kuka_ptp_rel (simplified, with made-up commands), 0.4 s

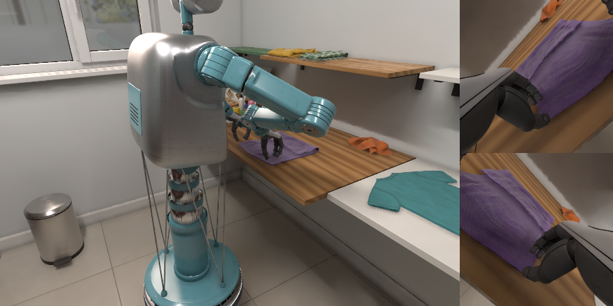R joints 66 40 -109 134 5 -89 101, 346 -121 823, 5 0 -100, 100 7 5, 29, tips 15 25 125, 21 69 126, 4 69 126. L joints 65 40 -108 134 5 -87 100, 346 114 822, 5 -1 -100, -99 10 -5, 29, tips 15 -25 124, 21 -68 125, 4 -69 125. Torso joints 313. Base. Camera -333 -988 1328, 44 80 -41, 87 -49 -2

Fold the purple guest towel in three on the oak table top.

R: PTP_REL {A1 -0.22, A2 -0.04, A3 -0.10, A4 -0.31, A5 -0.27, A6 0.22, A7 0.05}
R: GRIP(29.5)
L: PTP_REL {A1 -0.11, A2 -0.02, A3 0.00, A4 -0.37, A5 -0.10, A6 0.32, A7 -0.03}
L: GRIP(28.7)
